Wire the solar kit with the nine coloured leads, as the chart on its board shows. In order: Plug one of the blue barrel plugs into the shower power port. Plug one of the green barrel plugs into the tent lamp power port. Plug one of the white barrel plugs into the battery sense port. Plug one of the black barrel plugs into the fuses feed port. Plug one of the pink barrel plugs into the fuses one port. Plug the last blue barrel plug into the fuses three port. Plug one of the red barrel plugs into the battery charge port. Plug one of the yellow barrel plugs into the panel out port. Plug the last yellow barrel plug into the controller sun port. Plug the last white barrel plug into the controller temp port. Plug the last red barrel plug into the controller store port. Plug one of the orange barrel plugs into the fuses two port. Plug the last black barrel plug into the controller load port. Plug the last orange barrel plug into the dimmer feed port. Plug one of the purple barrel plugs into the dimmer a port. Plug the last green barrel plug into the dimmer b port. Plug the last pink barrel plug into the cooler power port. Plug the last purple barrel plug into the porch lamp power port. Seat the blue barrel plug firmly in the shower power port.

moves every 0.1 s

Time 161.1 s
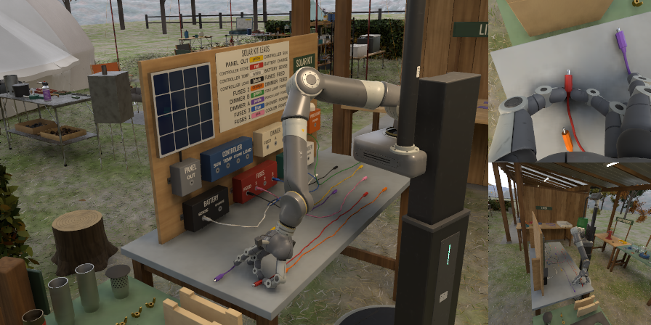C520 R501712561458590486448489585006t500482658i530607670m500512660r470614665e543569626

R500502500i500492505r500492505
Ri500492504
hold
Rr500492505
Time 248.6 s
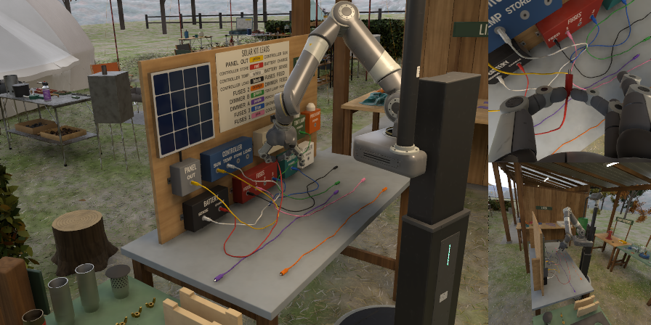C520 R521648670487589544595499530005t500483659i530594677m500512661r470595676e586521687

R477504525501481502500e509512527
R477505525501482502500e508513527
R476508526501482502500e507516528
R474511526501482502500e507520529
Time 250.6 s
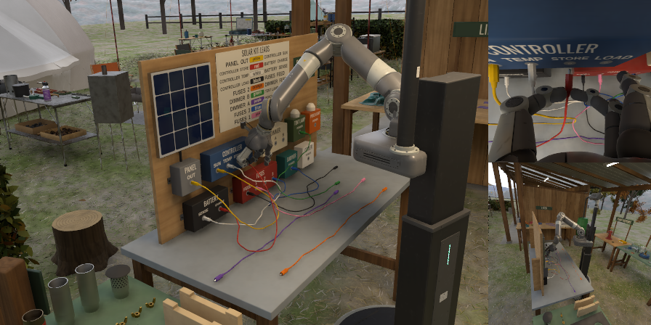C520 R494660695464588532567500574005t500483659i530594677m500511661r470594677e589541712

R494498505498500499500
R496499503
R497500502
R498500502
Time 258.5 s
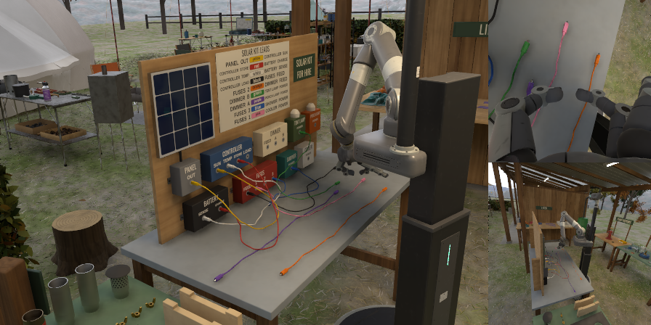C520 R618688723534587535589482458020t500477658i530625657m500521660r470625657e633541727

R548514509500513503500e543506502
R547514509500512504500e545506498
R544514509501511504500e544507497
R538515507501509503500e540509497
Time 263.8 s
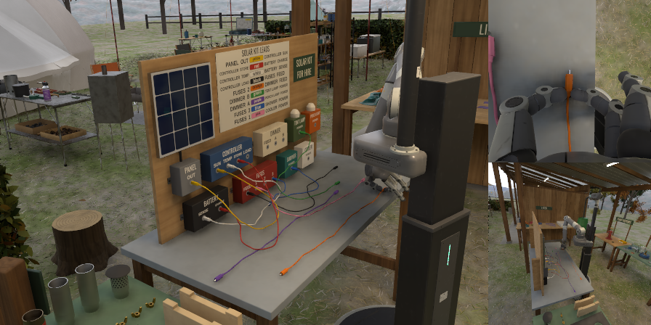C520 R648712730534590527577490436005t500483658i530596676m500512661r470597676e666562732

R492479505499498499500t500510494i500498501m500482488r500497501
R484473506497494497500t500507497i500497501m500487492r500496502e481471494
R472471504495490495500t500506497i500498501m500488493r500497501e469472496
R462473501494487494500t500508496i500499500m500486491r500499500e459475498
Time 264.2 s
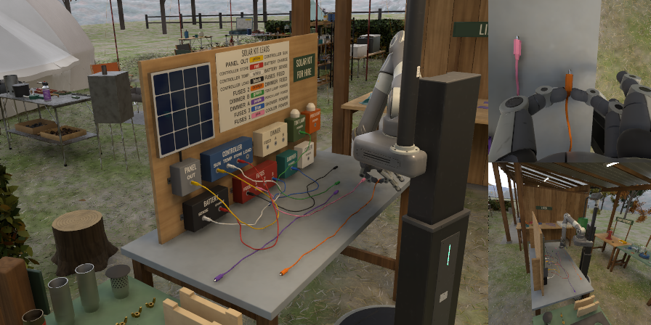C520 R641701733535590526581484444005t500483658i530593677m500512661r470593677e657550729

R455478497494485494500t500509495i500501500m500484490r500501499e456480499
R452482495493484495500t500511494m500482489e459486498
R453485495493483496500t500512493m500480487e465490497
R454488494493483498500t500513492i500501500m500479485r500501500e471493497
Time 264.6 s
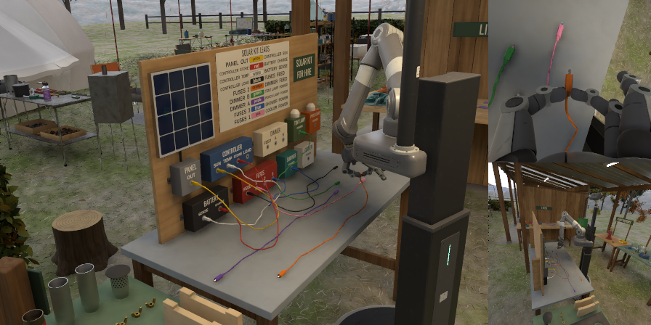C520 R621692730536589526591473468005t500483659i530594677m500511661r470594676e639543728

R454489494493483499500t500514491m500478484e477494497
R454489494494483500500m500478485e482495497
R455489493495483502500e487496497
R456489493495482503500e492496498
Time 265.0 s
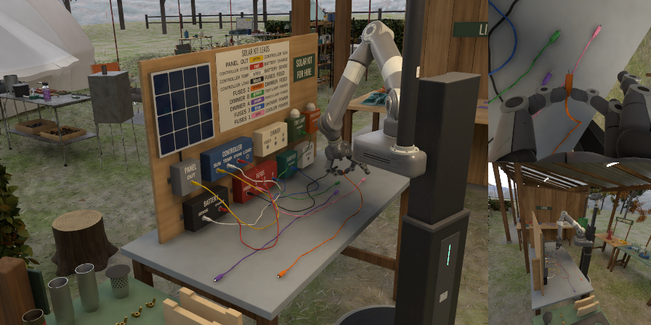C520 R600687727529592527595471495005t500483659i530595677m500511661r470595676e630541726

R457489494496482505500e495496498
R457490494497483506500e497497498
R458490494497483506500e498499499
R458490495498483507500e500499499
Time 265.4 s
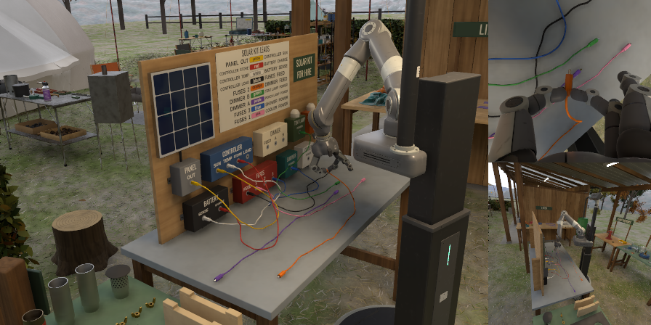C520 R583683724517594528595477520005t500483659i530595677m500511661r470595676e628539725

R458490496500483509500e501501500
R458491496501483509500e501503502
R458492497502484509500e501506505
R457494500502484510500
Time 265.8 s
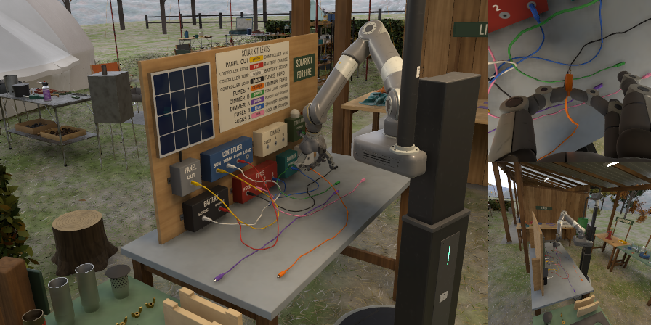C520 R561678722496595530588489547005t500483659i530595677m500511661r470595676e627541726

R456496503503485511500
R456497507505485511500e499517510
R456502512506485510500e499524514
R456508517506486510500e498531516
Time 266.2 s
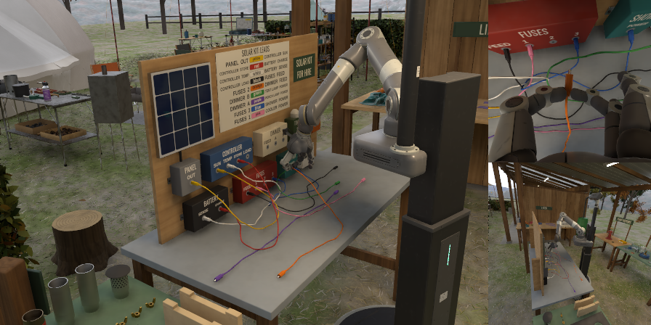C520 R540677725475591533575497566005t500483659i530595677m500511661r470595676e625548730

R460519518505490509500e494538517
R467529516503494506500e489542516
R478535511502497503500e490541514
R488536507501499502500
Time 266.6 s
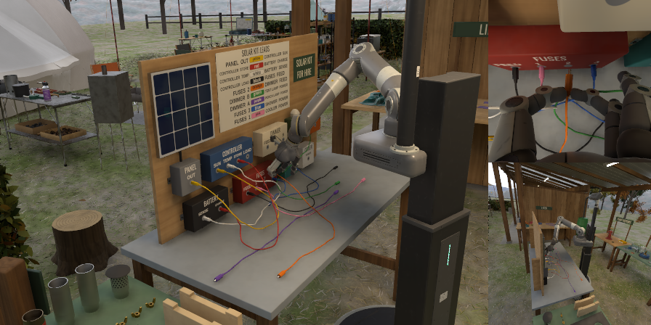C520 R526686731464587533567500574005t500483659i530595677m500511661r470595676e620564736

R496532503
R500526501
R500520500
R501514500t500512493i500499500m500482489r500499501
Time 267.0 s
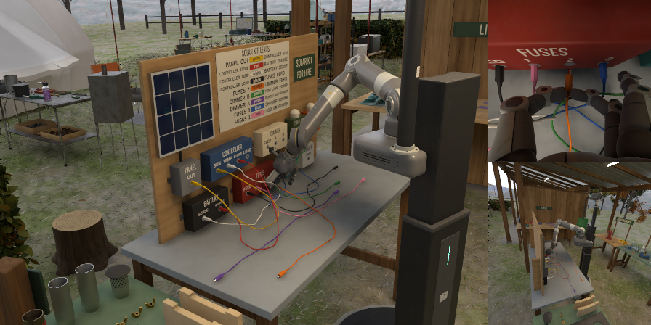C520 R523699732463586534567500574005t500483659i530595677m500511661r470595676e617575739

R501507500t500508496i500498501m500487493r500497501
Ri500498500m500488494r500498501e502504501
Rr500499500
Ri500501499m500488493r500502499
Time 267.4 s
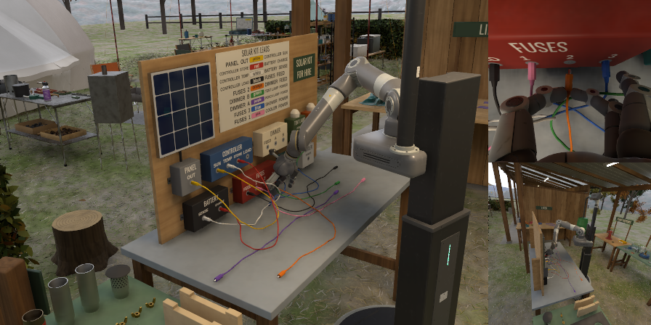C520 R524702732463586534567500574005t500483659i530593677m500512661r470592677e618577739

hold
hold
hold
R497500503
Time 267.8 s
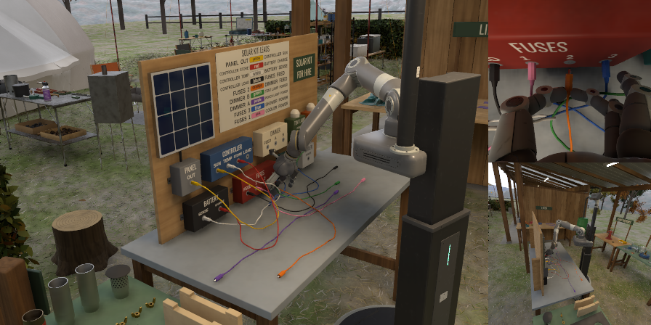C520 R524702732463586534567500574005t500483659i530594676m500512661r470594676e618577739

R494500505500501500500
R494500505
R495500503
R497500502
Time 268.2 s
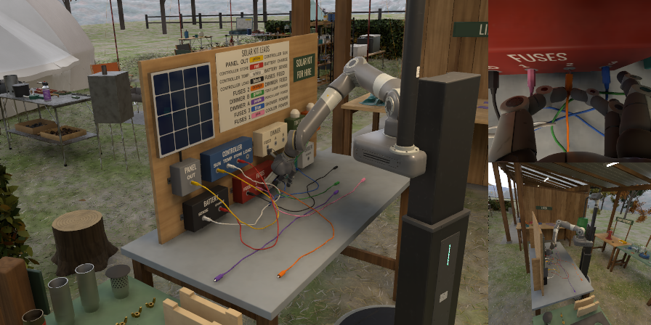C520 R521702734463586534568500574005t500483659i530594676m500512661r470594676e616577739

R498500502
hold
R499499501t500509495m500485492
Rt500510494m500483490
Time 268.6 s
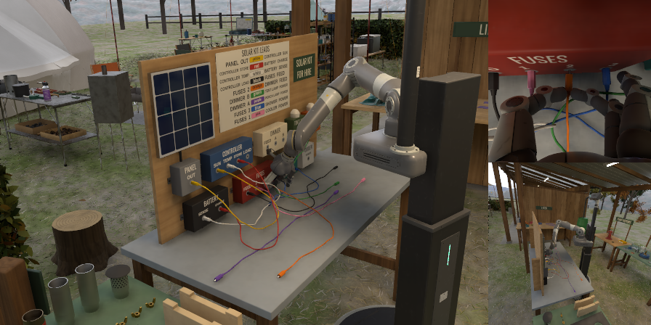C520 R521702734463586534568500574005t500483659i530594676m500512661r470594676e616577739

Rt500512493m500481488
Rt500513492m500479487
Rt500516490i500501500m500475483r500501500
R499499503t500520487m500470477
R500498505m500469477
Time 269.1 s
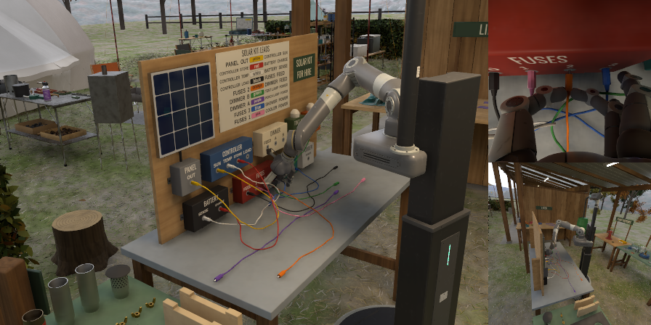C520 R521702734463586534568500574005t500483659i530595676m500512661r470595676e616577739

R500497506
R500497508t500521486m500469476
R499498509
R497499508
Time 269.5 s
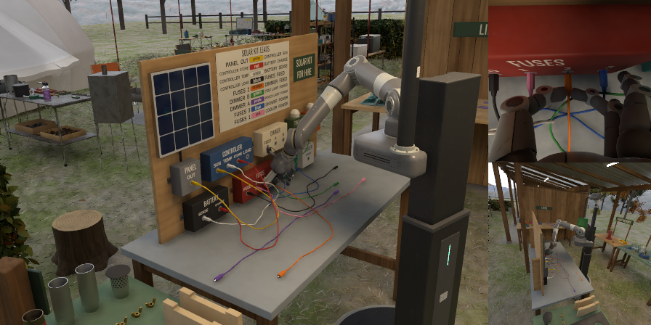C520 R521701735463587533567500574005t500483659i530595676m500511662r470595676e616576738

hold
hold
R500500505
R501500504e503502501
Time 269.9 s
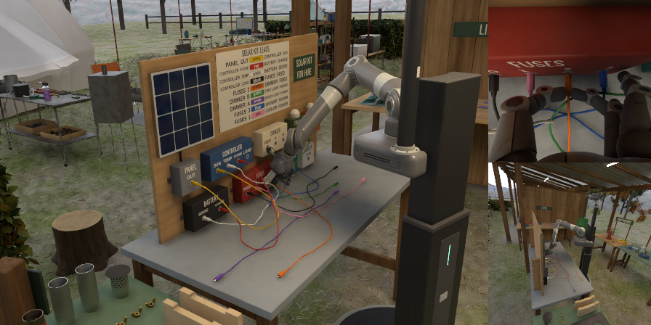C520 R521701735463586533567500574005t500483659i530595676m500511662r470595676e616576738

R501500504503500502500e507509503
R501500504505500505500
R501501503506500507500
R501501503507500508500
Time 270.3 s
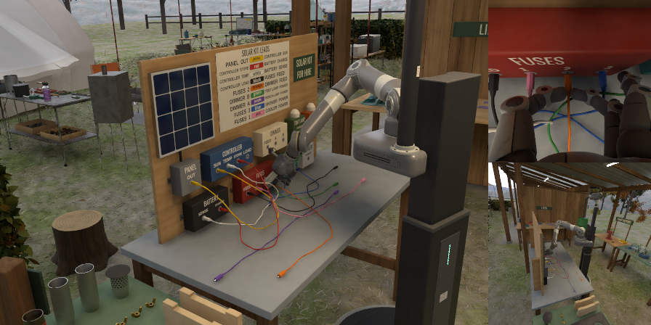C520 R521701735457582538566500575005t500483659i530595676m500511662r470595676e620581740

R500500503507500507500
R500500503506500507500
R500500502506500508500
R499500502507499508500
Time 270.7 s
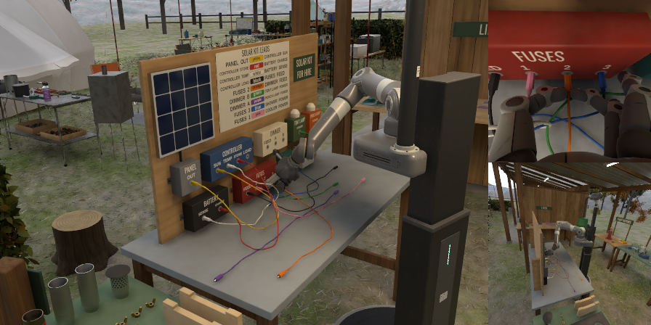C520 R521701735448573545566501575005t500483659i530595676m500511662r470595676e626590742

R499500502507499507500
R499500502507500507500
R499500502507500507500
R499500502507499508500
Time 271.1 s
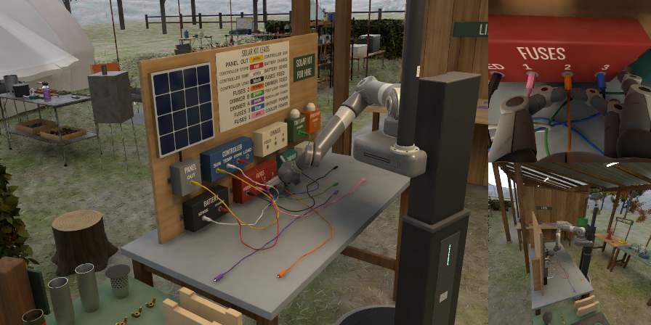C520 R521701735441563550565500576005t500483659i530595676m500511662r470595676e630600742

R499500502509499511500
R499501502511498512500
R497500503507499508500
R494499505503500504500
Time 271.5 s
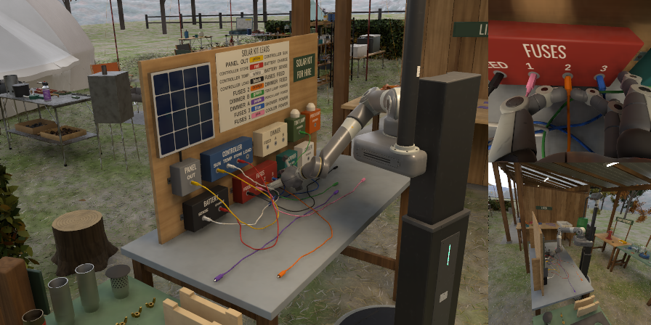C520 R521701736432547556563500578005t500483659i530595676m500511662r470595676e635611741

R492499507
R491499508
R492500508
R493499508
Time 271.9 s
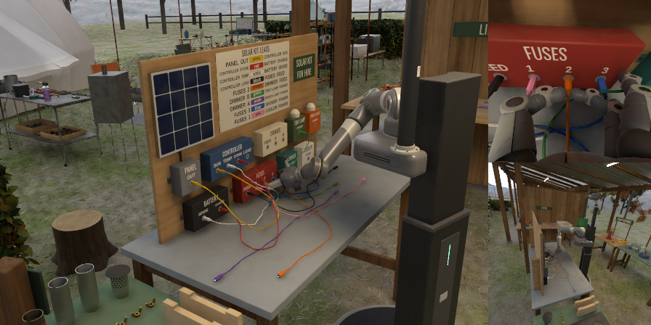C520 R520701736431546556563500578005t500483659i530595676m500511661r470595676e635612740

hold
hold
hold
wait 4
R496498505t500519488i500502499m500472480r500502499
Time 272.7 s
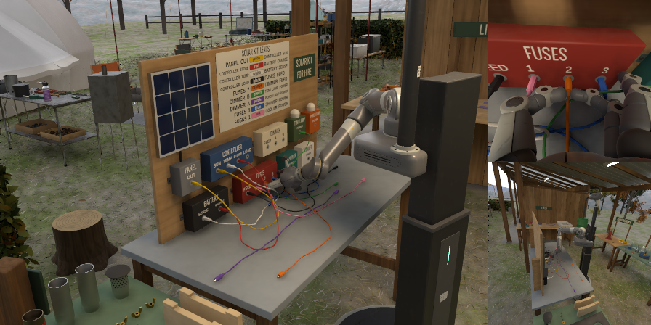C520 R520701736431545556563500578005t500483659i530595676m500511661r470595676e635612740

R499498503t500509494i500514492m500486490r500514492
R499498502t500497498i500517491m500504497r500520488
R499499502t500493499i500522487m500511499r500521487
R500499502t500492499i500519487m500512499r500519486
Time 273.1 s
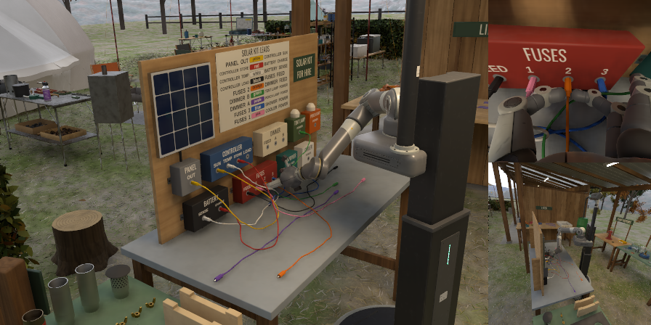C520 R520701737431545556563500577013t500480658i530615665m500516659r470615665e635612740

R501499500t500492500i500513490m500510501r500512491
R502497498t500497500i500507494m500505501r500507494
R504496497i500503497
R508495495m500500501
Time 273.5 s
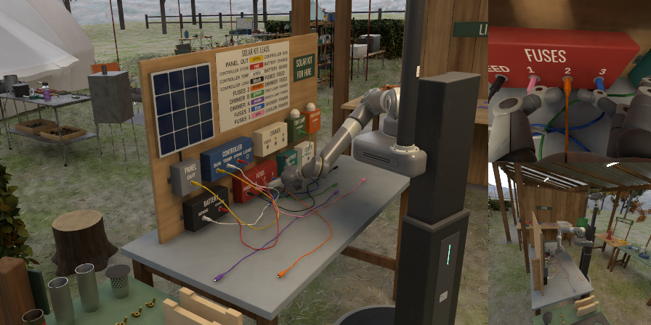C520 R521700736431545557563500577025t500475657i530623658m500523660r470624657e636611741

R512495491m500499500
R518494486i500503497
R525491482499500500500
R534489482496503501500
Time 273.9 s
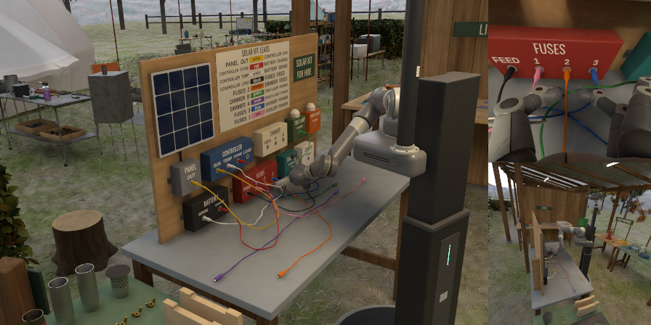C520 R529697730431546556563501577024t500475658i530622660m500522660r470624657e643610740

R541488484493506502500
R545488490489508502500
R546488497487510503500
R544490506486511502500
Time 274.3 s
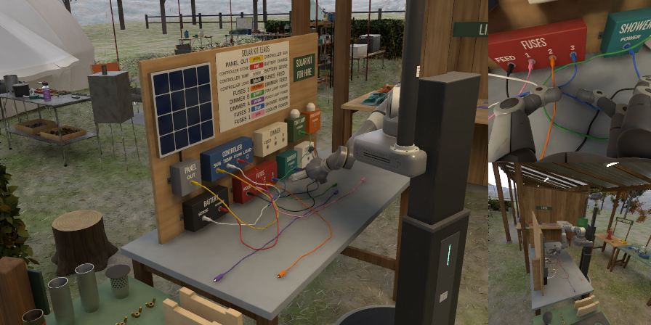C520 R548691726436552557572514568024t500475658i530622659m500522660r470624657e662607737

R542492513485511501500
R539493518485510501500
R538494521486511500500
R537495525486511498500
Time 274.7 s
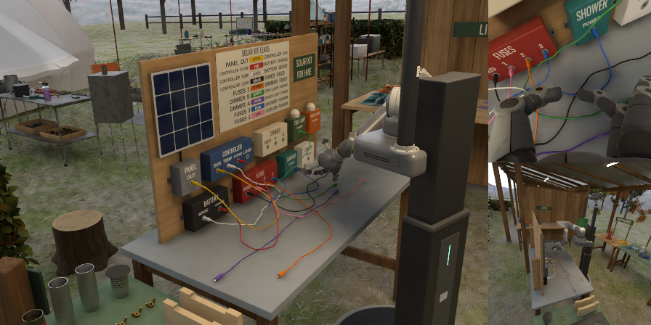C520 R568688735446566553583529548024t500475658i530622659m500522660r470624657e680591732

R535496526486511497500
R534496529487512495500
R534497531487512494500
R532498535488512493500
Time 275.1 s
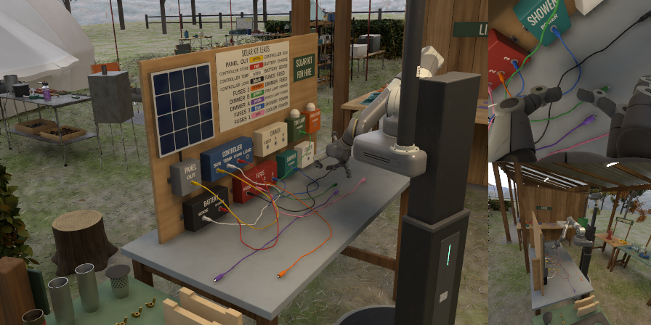C520 R584687748461579547592531525024t500475658i530622659m500522660r470624657e683568726

R530499537489512492500
R528500540490512491500
R526501542491512490500e457461500
R523503545493513489500
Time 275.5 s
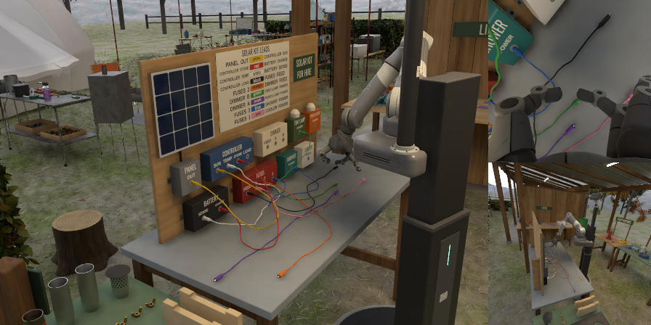C520 R595688764477589541597522506024t500475658i530622659m500522660r470624657e670548724

R520504547495513488500
R517505548496513488500
R515507548497513488500e454504512
R514510546499512488500e467517515
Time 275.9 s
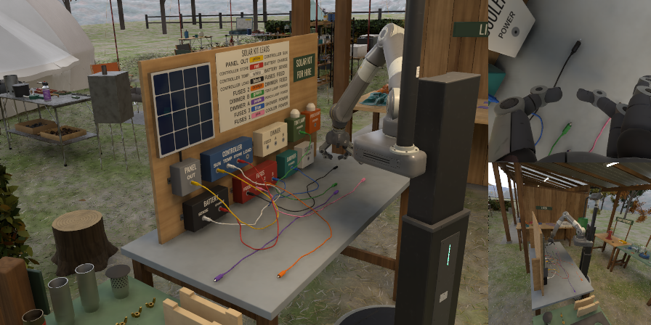C520 R604691788503593537598504483024t500475658i530622659m500522660r470624657e648544727

R514513543500511488500e474525517
R511515538501509490500
R508517531501507492500
R505519522501505494500
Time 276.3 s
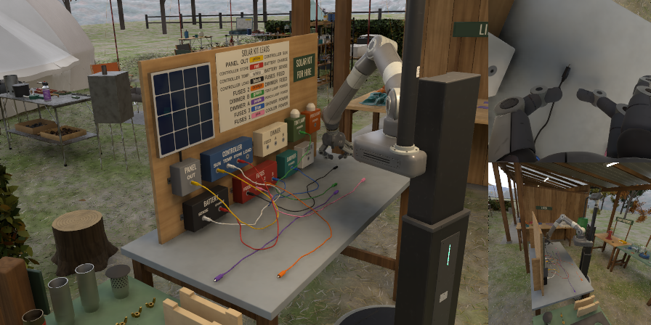C520 R608697804519591536595492470024t500475658i530622659m500522660r470624657e638555734

R502519515501503496500
R500516509
R500511504501500499500
R500506501
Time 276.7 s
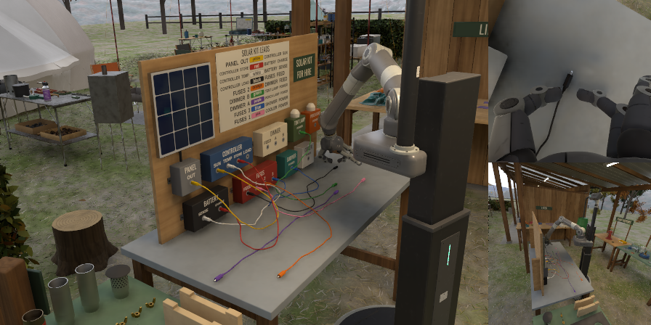C520 R608703808522590537594490468024t500475658i530622659m500522660r470624657e635563737

hold
hold
hold
hold
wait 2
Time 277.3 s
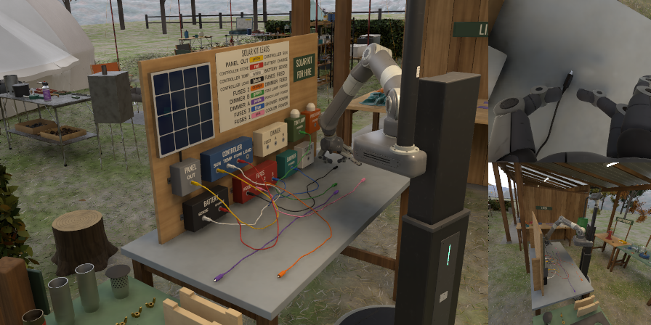C520 R608703808522590537594490468024t500475658i530622659m500522660r470624657e634563737

R500504501500501500500
R501508502
R501513503500501500500
R501515503501502500500
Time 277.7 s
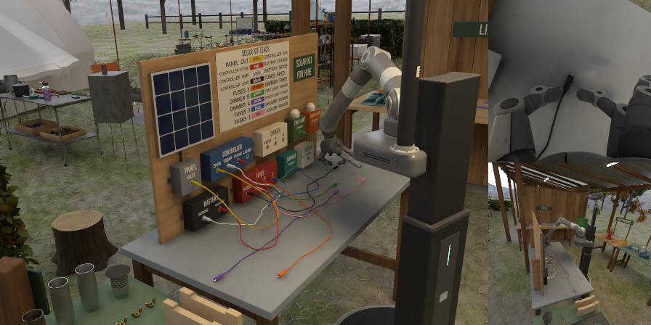C520 R608707808523590537594490467024t500475658i530622659m500522660r470624657e634566738

R501514502
R501511501
R501508500
R500506500
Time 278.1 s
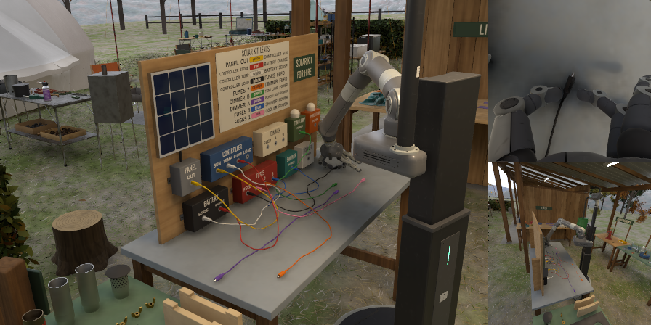C520 R609712809523590537593490466024t500475658i530622659m500522660r470624657e632570739

hold
hold
Rt500503501i500502498m500496500
Rt500504501m500495500
Rm500495500
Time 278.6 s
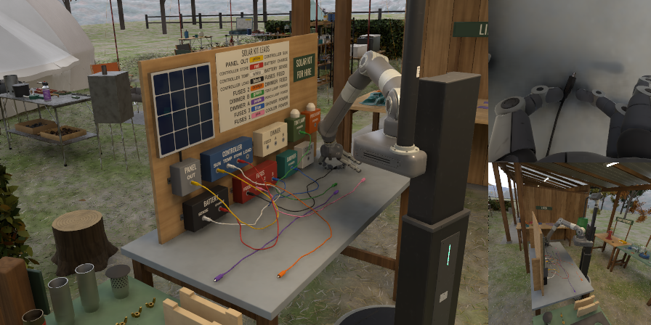C520 R608712809523590537593490466019t500477658i530622660m500520660r470624657e632571739

R500502499t500504500i500503497m500495500
Rt500503500m500495500
Rt500503500m500495500
Rt500503500m500495500
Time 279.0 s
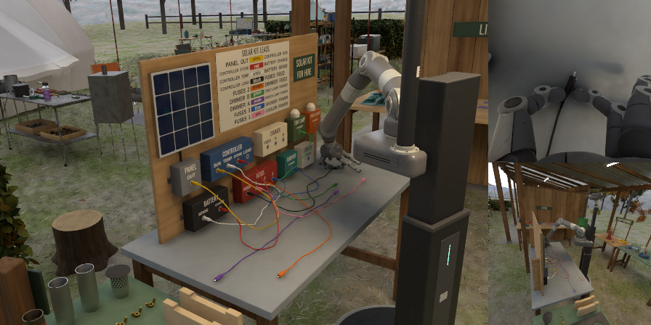C520 R608712809523590537593490466010t500481657i530621660m500515660r470624657e632571739

Rt500503500m500495500
Rt500499500m500499499
Rt500503498i500502498m500492495r500497503
Rt500508495i500499501m500485490r500494505
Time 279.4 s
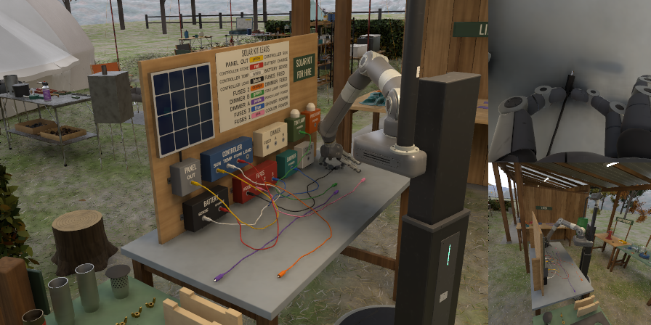C520 R608712809523590537593490466007t500482658i530621661m500512660r470624657e632571739

Rt500512493i500495504m500480487r500493506
Ri500493506m500481488r500492506
Rt500514493i500492506m500480488r500492506
Ri500493505r500492506
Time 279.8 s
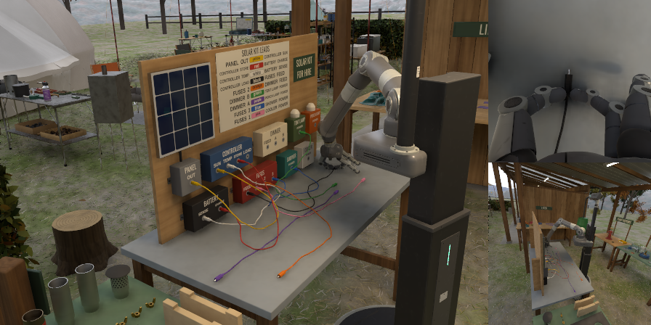C520 R608712809523590537593490466006t500482658i530614666m500511659r470617663e632571739

R500502500t500514492i500495503r500492505
Rr500492505
hold
Ri500503498r500492505
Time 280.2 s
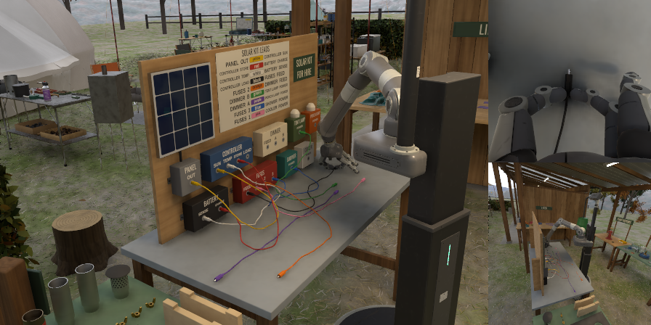C520 R608712809524590537593489466005t500482658i530604673m500511660r470614665e632571739

R500502500
hold
Rr500492505
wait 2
R499495500
R499487500e508491498
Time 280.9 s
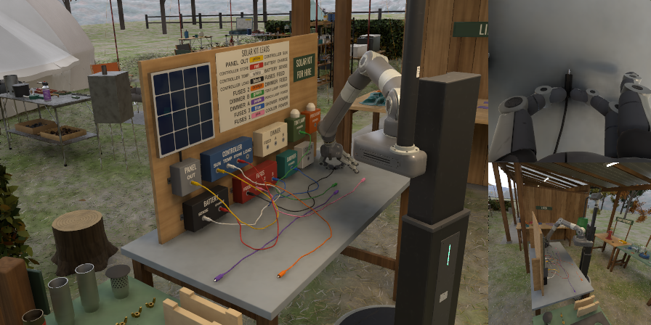C520 R609712809524590536593489466005t500482658i530604673m500511660r470612666e632570739

R500477501501499501500r500492505e510482495
R502468501500497501500t500511493m500484491r500492504
R500458500500495501500t500509495i500503498m500488494r500492504
R500452499500494501500t500507496m500490495r500492504
